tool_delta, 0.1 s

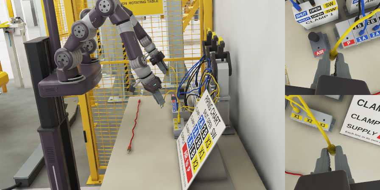R 45 486 1358, 39 91 13, 41 -5 -91, 13. L 107 467 1854, 49 86 -12, -51 17 -84, 13. Base. Camera 702, -3 31 95, 100 8 0

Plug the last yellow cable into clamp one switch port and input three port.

R517488492512507515487 L518491492502513487487 B500500500
